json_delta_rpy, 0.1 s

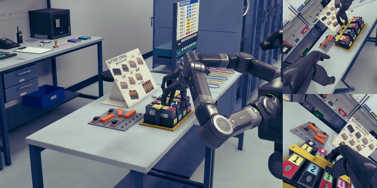R 613 109 140, 3 4 -100, 97 25 4, 15, tips 15 32 124, 23 62 126, 6 61 125, -10 42 57, -22 41 51. L 365 370 198, 2 -1 -100, -98 18 -2, 76, tips 10 -18 125, 21 -102 125, 4 -115 124, -13 -111 121, -28 -80 109. Base. Camera -605 1686 792, 63 -71 -31, -74 -67 0

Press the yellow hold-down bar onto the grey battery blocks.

{"right": {"position": {"x": -0.2, "y": 0.1, "z": 4.5}, "rotation": {"roll": -0.7, "pitch": 0.4, "yaw": 0.0}, "grip": 0.16, "index": {"index_x": 0.0, "index_y": -1.0, "index_z": 0.2}, "ring": {"ring_x": -0.3, "ring_y": 0.3, "ring_z": 1.4}, "little": {"little_x": 0.0, "little_y": 0.3, "little_z": 2.1}}}
